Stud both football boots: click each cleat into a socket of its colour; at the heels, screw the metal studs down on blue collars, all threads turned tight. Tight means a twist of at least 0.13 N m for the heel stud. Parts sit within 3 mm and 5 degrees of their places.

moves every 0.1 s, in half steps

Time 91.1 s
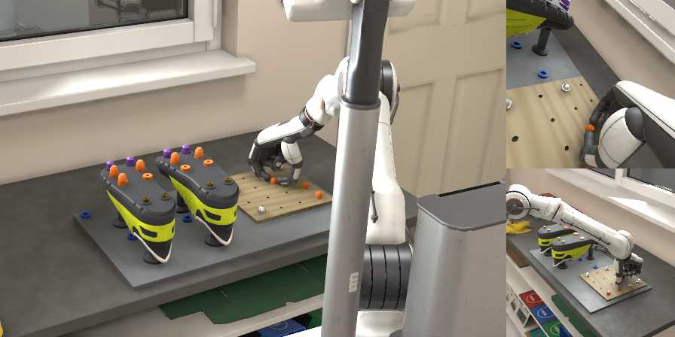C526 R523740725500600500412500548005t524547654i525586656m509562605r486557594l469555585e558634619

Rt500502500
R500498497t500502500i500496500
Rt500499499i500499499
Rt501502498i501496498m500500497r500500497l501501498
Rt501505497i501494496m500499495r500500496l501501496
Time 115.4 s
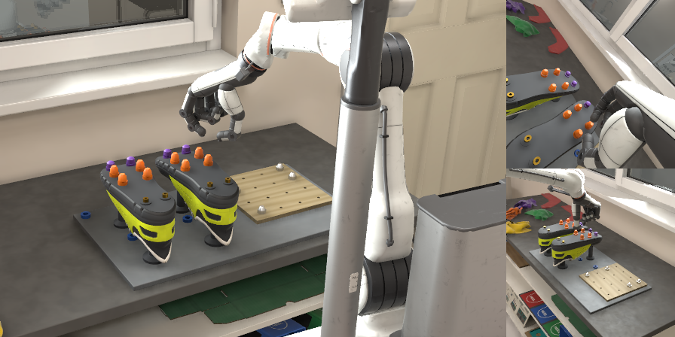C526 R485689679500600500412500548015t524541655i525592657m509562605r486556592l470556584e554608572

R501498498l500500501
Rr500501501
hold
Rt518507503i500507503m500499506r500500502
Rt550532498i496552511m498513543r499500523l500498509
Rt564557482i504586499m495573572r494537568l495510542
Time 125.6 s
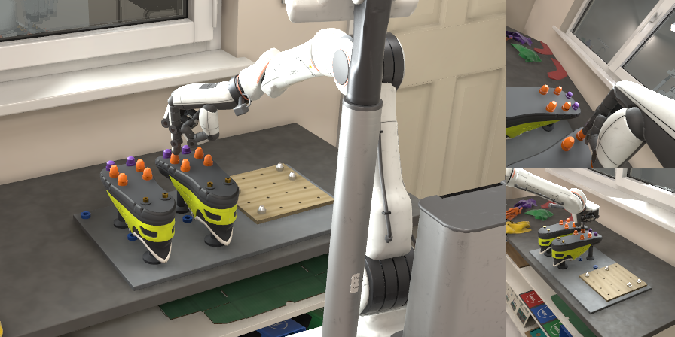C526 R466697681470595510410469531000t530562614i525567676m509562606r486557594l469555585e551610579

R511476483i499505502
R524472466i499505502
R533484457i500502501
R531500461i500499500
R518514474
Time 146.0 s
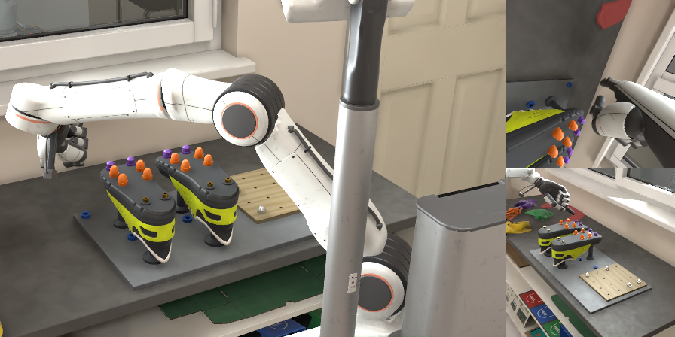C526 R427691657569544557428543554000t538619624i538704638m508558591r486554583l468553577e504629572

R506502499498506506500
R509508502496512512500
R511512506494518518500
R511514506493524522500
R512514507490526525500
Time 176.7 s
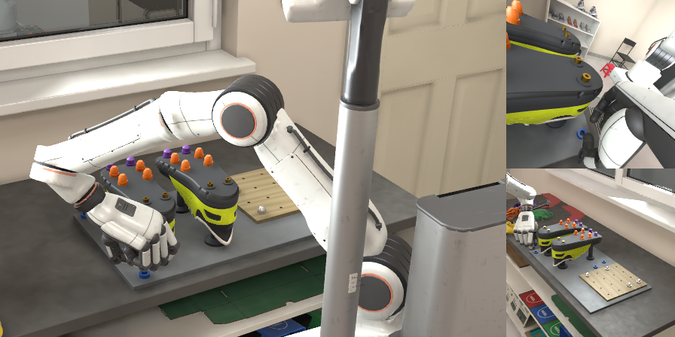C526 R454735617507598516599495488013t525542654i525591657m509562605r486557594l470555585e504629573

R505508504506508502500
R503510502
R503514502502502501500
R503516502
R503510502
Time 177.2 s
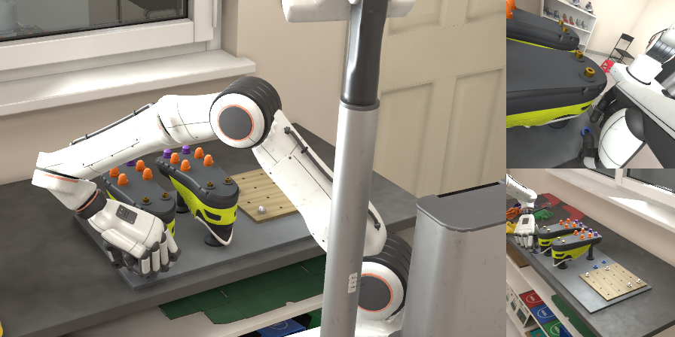C526 R454738618507598518599496485013t525542654i525591657m509562605r486557594l470555585e503630574

R503504502500500500500
hold
hold
hold
R502506501
R502514501
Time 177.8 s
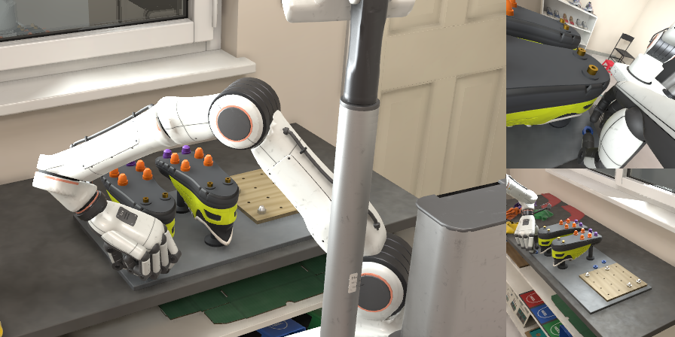C526 R454740619507598518599496484013t525542654i525591657m509562605r486557594l470555585e502631575

R502516501
R503512500
hold
hold
Rt499504501i500497500
Rt499506501i500495500
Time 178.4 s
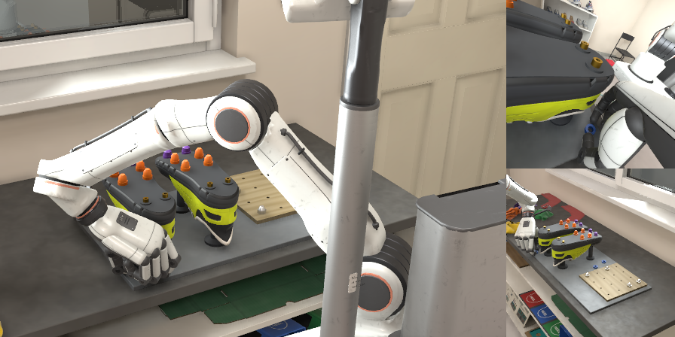C526 R454742619507598519599496485011t525544655i525589657m509562605r486557594l470555585e501632575

Ri501495500
Ri501495500
Rt500499500i500499500
Rt500500499i500498499m500500499r500500499l501501499
Rt500501498i500497498m500500496r500500496l501501497
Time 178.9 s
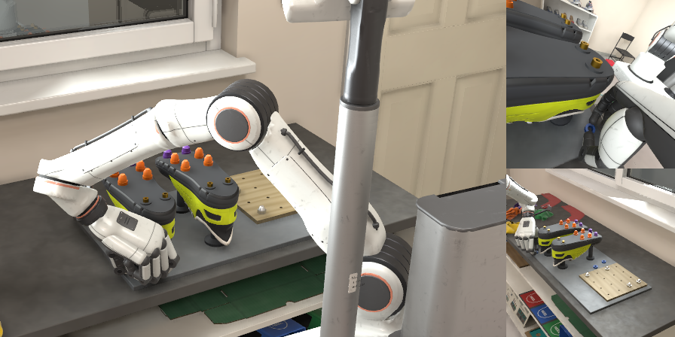C526 R454742619507598518599496485006t524546655i525586657m509562605r486557593l470555584e501632575

Rm500500495l501501496
Rt500503499i500497499m500500495r500500496l501500496
Rm500500495r500500496l501501496
Rm500500496r500500496
Rt501503499m500500496r500501496l500501497
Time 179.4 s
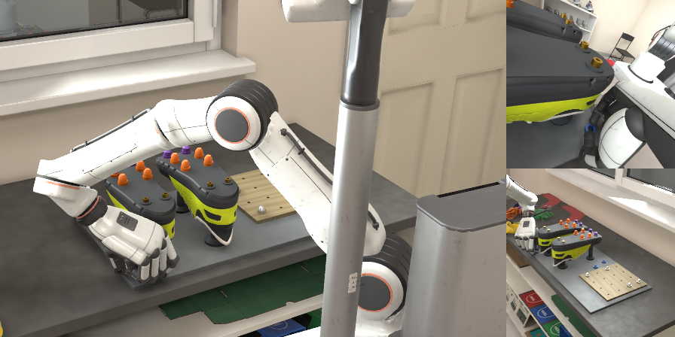C526 R454742619507598518599496485006t524547654i525585656m509562597r486557587l470557578e501632575

Ri501497499m500501497l500501497
Rm500501497r499501497
R501498498
R501492498i500497499r499502498
R500484497
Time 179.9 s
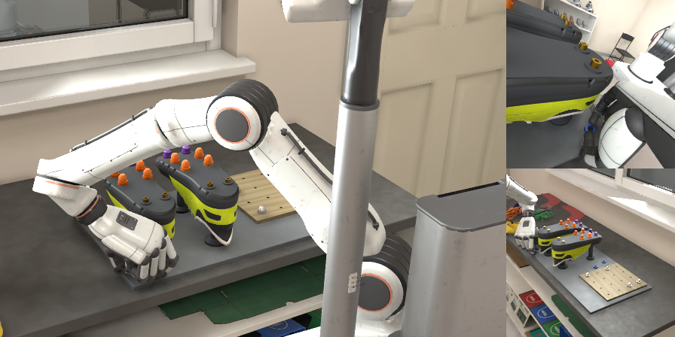C526 R454741618507598518599496485006t525547654i525585656m509563593r486559583l469558575e501632575

R497482498500496503500
R494486498499492504500
R487486497498486506500
R480482497497480510500
R472478493498474516500
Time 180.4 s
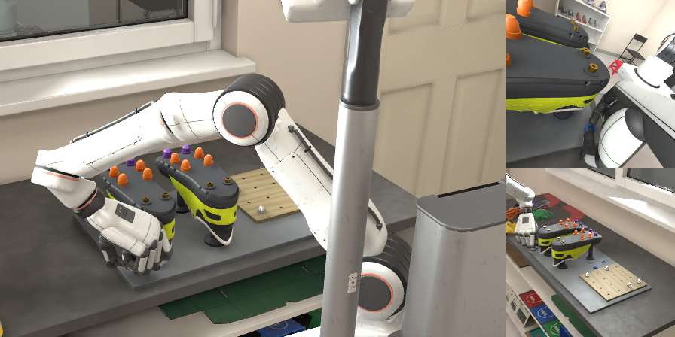C526 R449737618499599517600502497006t525547654i525585657m509563593r485559582l469558575e504629573

R468474493498470516500
R461468495499468517500
R457464500499468517500
R454458504501468518500
R453454509504468518500
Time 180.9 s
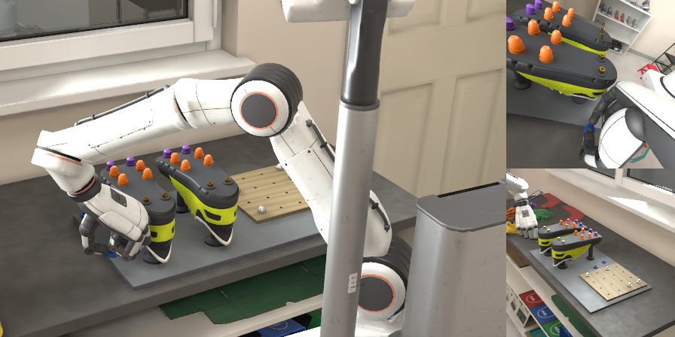C526 R436728618478597513595517527006t525547654i525584657m509563593r485559582l469558575e511622568

R454446520509468517500
R458436531512468517500
R469432537512468514500
R483432538511468511500
R500436536512468507500
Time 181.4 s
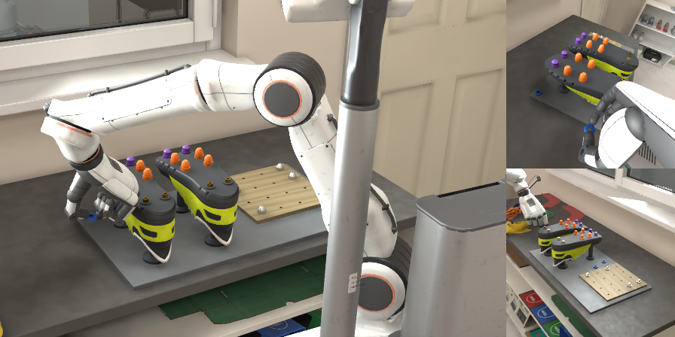C526 R426711626463592513579524556006t525547654i525584657m509563593r485559582l469558575e520616566

R517440531514468501500
R536450525515466494500
R552462518511468489500
R559470513511470486500
R559476508509470485500
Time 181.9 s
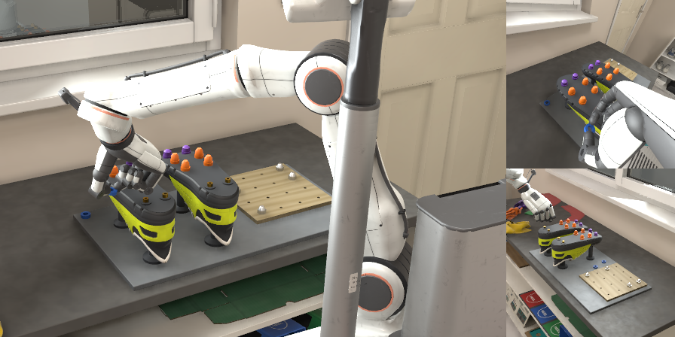C526 R438700632467594511559511580006t525547654i525584657m509563593r485559582l469558575e535609562

R562484502508470483500
R563490501509472482500
R560496498508474481500
R552498498506476482500
R542500498504480485500
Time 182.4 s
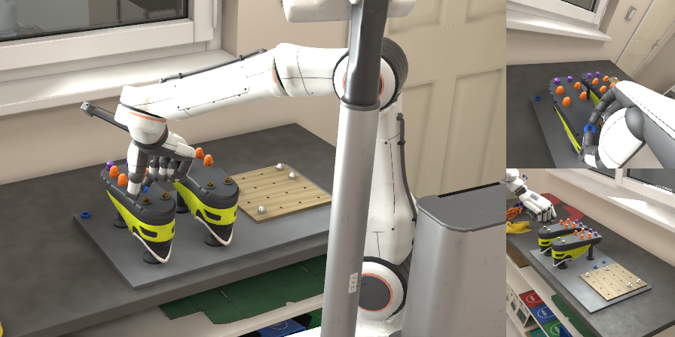C526 R454699632480597510537498593006t525547654i525584657m509563593r485559582l469558575e550606558

R532500497503486490500
R517500498
hold
hold
hold
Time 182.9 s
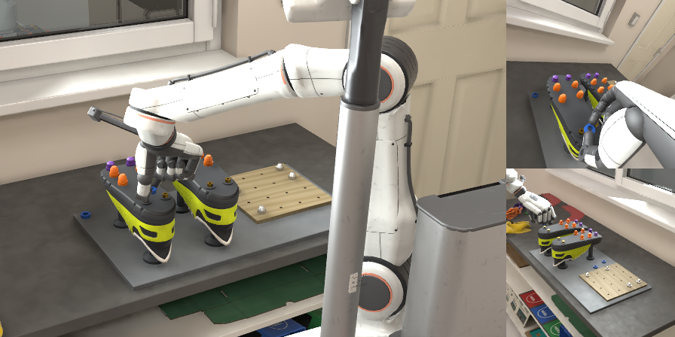C526 R457699631483598510533496594006t525547654i525584657m509563593r485559582l469558575e553606556

hold
R495508504500498500500
R488516506
R488518506
R494514505500500500500
R499510502
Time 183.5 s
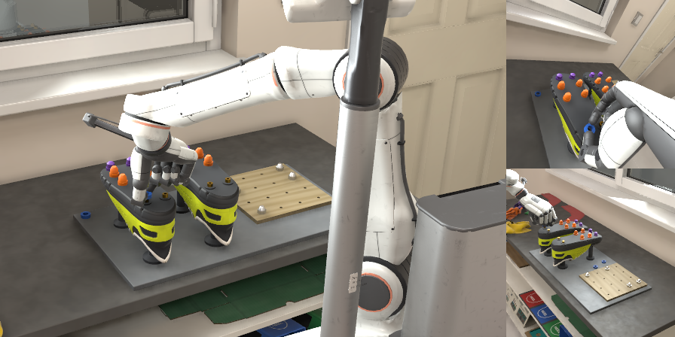C526 R454703632483598510532496595006t525547654i525584657m509563593r485559582l469558575e550606558

R502508501
R503508500
R503508500
hold
hold
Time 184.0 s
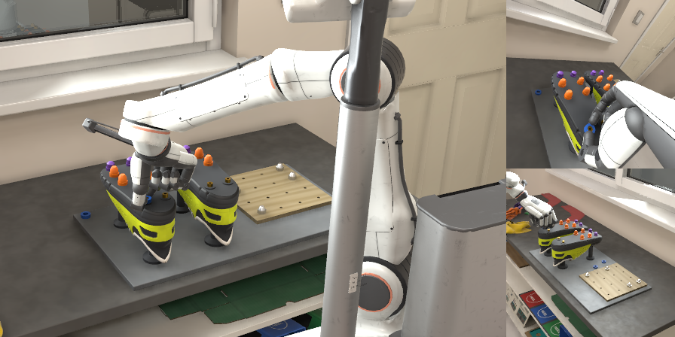C526 R454705632483598510532496595006t525547654i525584656m509563593r485559582l469558575e549606558

hold
R503500500t500502500i500498499
Rt499500500i500499500l500500501
Rt500499500i500501500l500500501
Rt500498500i500502500l501500500
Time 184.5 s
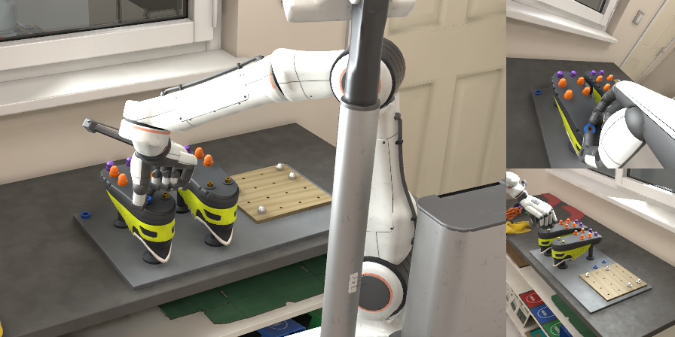C526 R454705632483598510532496595007t524546654i525585657m509563593r485559582l469558575e549606558

R502498501t501498500i500503500l501500500
R502494501t500497500i499503500
R501484498t500497500i499505500m500500502r500499502l500499501
R502476497m500499507l501498504
R502478494496494499500t500499500i500502500m500500508r500499503l501498504
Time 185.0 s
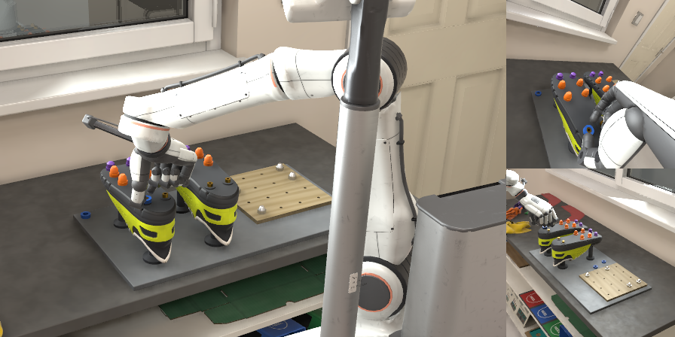C526 R454703632483598510532496595013t524542654i524591657m509562596r486559584l469557577e550606558

R500486490491488498500m500500508r500500503l501498504
R501488486485482496500m500500505r500500503l501499504
R502486484482476496500m500500503r500500503
R509482489478472498500m500500502r500500503l501500503
R512482497480468500500r500500503
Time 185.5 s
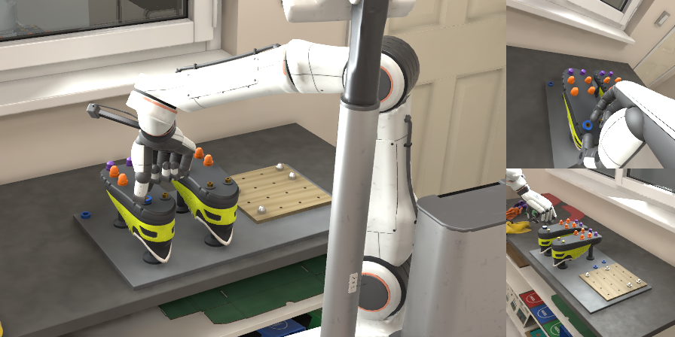C526 R454699628486599493514509599014t524542654i525591657m509562604r486558589l470555583e554606556

R516484505480466502500r500500503l500501502
R519486512482466504500r500500503
R518488522486466505500r500499502
R518488529491466508500r500499502
R519486540494466511500l501500500
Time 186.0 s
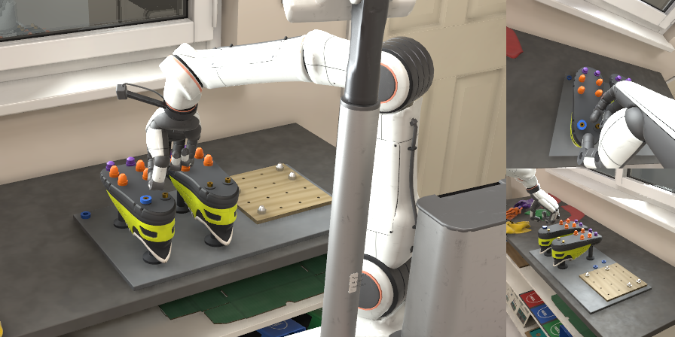C526 R458696630489596476485523596014t524542654i525591657m509562605r486558593l469556585e558605556

R518486552500466513500
R518488565506466515500
R519488576511468516500
R522488586516470515500
R523492594522474514500
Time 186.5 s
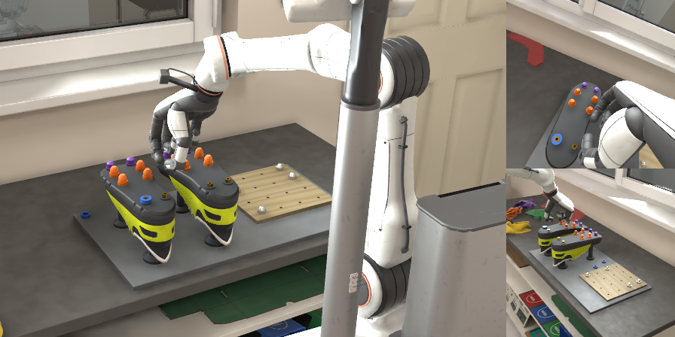C526 R463693649485596476450514585014t524542654i525591657m509562605r486557594l470556585e556606559

R527496599525478514500
R530500602527482511500
R534504603529486508500
R535508598531488506500
R539512596532490502500
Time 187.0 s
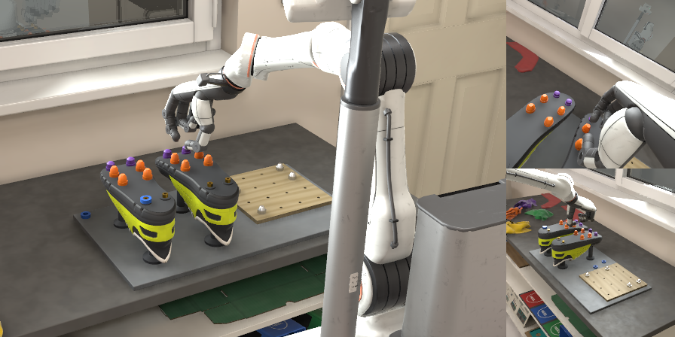C526 R470693677479598496435490575014t524542654i525591657m509562605r486557594l470556585e553607569

R543518594530494498500
R546528587525496497500
R548544578519498495500
R546566558506502495500
R542584538495506494500
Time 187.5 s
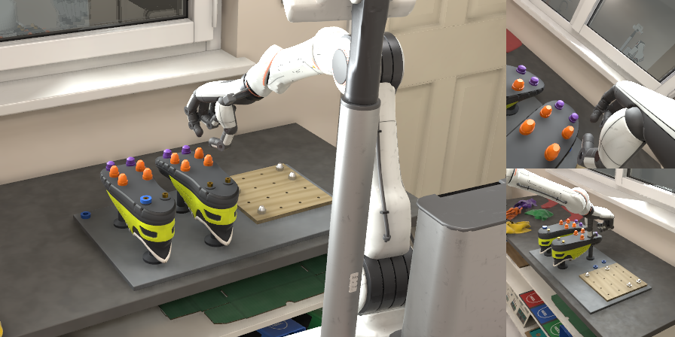C526 R482703700483598512431479570014t524542654i525591657m509562605r486557594l470556585e551610581

R538600517488508493500
R531604499485506493500
R524600486484504495500
R516586479485502496500
R510566480490502497500
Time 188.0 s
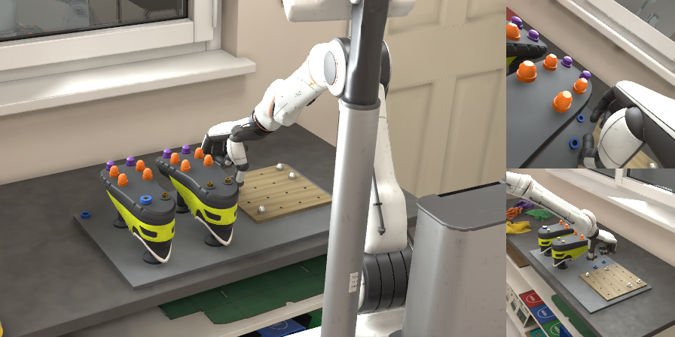C526 R490729700488599499434493575014t524542654i525591657m509562605r486557594l470556585e549616594

R507550485492502497500
R503536490
R501528496
R500516497
hold
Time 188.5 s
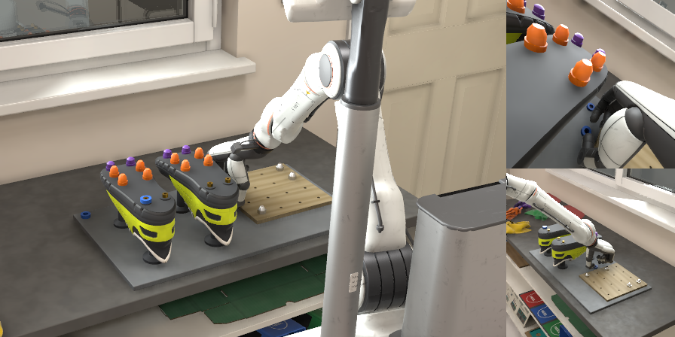C526 R491739698489599496434496575014t524542654i525591657m509562605r486557594l470556585e548618597

R501498498500500500500
R501496498
hold
R501498498
R500506497500498500500
